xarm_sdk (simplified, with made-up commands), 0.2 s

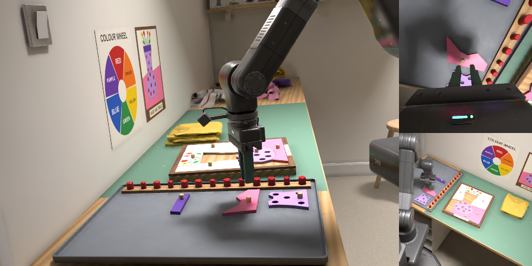R 516 -21 75, 0 0 -100, 5 -100 0, 21. Base. Camera 733 960 420, -11 -97 -23, -98 14 -10
arm.set_servo_cartesian([516.4, -21.1, 74.8, 179.8, 0.3, 2.7])
arm.set_gripper_position(161)
base.move(0.0, 0.0, 0.0)

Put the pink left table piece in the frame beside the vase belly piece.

arm.set_servo_cartesian([520.1, -12.3, 55.7, 180.2, 0.1, 3.0])
